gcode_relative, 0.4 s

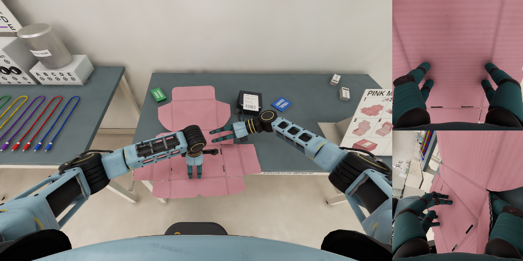R 508 -98 868, 1 86 -51, 53 -44 -73, 94, tips 19 -52 131, 19 58 130, -19 56 130, -19 -52 131. L 396 7 817, 4 0 -100, -100 -4 -4, 98, tips 19 57 131, 19 -57 131, -19 -56 131, -19 56 132. Base. Head 0 55. Camera 123 -1 1461, 57 0 -82, 0 -100 0

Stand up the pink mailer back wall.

T1 G91 G1 X-10.4 Y-1.0 Z-13.7 A-3.0 B-14.0 C4.9 S78.8
T1 M100 (index) 0.0 -5.1 0.1
T1 M100 (middle) 0.0 -2.6 0.4
T2 G91 G1 X0.0 Y0.4 Z-1.9 A0.0 B0.0 C0.0 S97.9
